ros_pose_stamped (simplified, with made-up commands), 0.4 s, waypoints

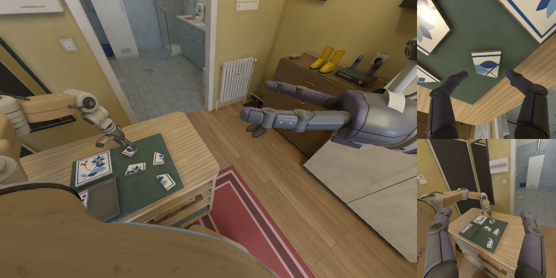R 278 49 534, 10 99 -8, 97 -12 -20, 126, tips 0 -74 146, 0 74 147. L 333 617 62, 14 0 -99, 1 100 0, 71, tips 0 44 146, 0 -43 146. Base. Camera 72 60 649, 61 23 -76, 38 -92 2
right_pose: {position: {x: 0.2784, y: 0.0495, z: 0.5339}, orientation: {x: -0.594, y: -0.434, z: -0.455, w: 0.502}}
right_gripper: {position: 0.1261}
right_thumb: {thumb_x: 0.0000, thumb_y: -0.0744, thumb_z: 0.1461}
right_index: {index_x: 0.0000, index_y: 0.0736, index_z: 0.1467}
left_pose: {position: {x: 0.3330, y: 0.6166, z: 0.0619}, orientation: {x: 0.004, y: 0.997, z: -0.001, w: 0.073}}
left_gripper: {position: 0.0706}
left_thumb: {thumb_x: 0.0000, thumb_y: 0.0440, thumb_z: 0.1458}
left_index: {index_x: 0.0000, index_y: -0.0432, index_z: 0.1464}
base: {forward: 0.0000, left: 0.0000, turn_left: 0.000}

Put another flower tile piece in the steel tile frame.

right_pose: {position: {x: 0.2786, y: 0.0492, z: 0.5340}, orientation: {x: -0.594, y: -0.434, z: -0.455, w: 0.502}}
left_pose: {position: {x: 0.3316, y: 0.6160, z: 0.0265}, orientation: {x: 0.005, y: 0.997, z: -0.002, w: 0.073}}
left_gripper: {position: 0.0716}
left_thumb: {thumb_x: 0.0000, thumb_y: 0.0443, thumb_z: 0.1459}
left_index: {index_x: 0.0000, index_y: -0.0436, index_z: 0.1464}
